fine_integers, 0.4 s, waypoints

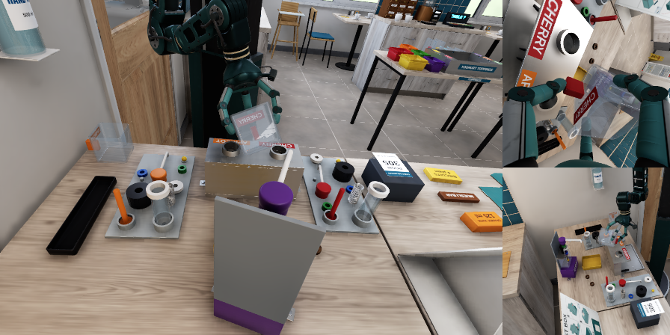R 164 269 209, 39 56 -73, 71 31 63, 88, tips 0 -44 152, 48 28 152, -50 29 152. Base. Camera 644 495 505, -71 -32 -62, -48 87 10
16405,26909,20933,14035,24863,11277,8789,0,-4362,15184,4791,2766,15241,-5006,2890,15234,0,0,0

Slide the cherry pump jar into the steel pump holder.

1224,25736,20663,16729,27496,7470,7336,0,-3298,14948,3087,1692,15045,-3316,1696,15138,3,0,2
